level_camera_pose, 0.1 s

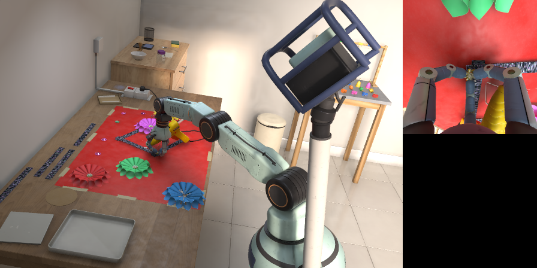R -82 958 1634, -2 100 0, -45 -1 89, 16, tips 0 -16 133, 14 8 131, -14 9 132. Base. Camera 1722, 6 45 89, 99 -13 0
R480740658498600500455499589016t500500500i500500500m500500500 B500500500

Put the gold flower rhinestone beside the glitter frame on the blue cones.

R480739658498600500455499589012t500501499i499499499m502499498
